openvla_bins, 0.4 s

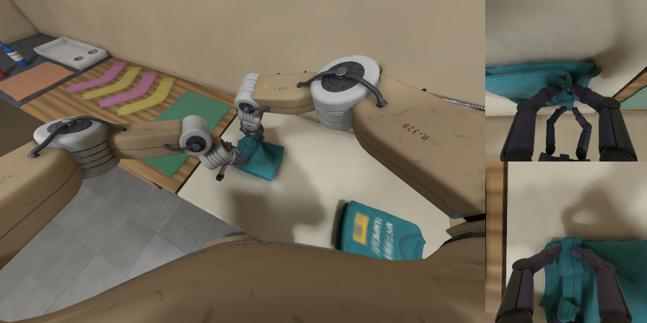R 42 -108 700, 7 16 98, 88 45 -14, 13, tips 0 -16 146, 0 14 146. L -11 -12 642, 25 4 97, -89 -39 25, 14, tips 0 17 146, 0 -14 146. Base. Head -7 57. Camera 1380, 0 -54 -84

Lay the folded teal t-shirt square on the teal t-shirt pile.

120 123 129 134 120 133 67 128 125 128 128 130 127 119 124 130 128 128 128 70 128 132 128 128 125 128 128 128 128 128 128
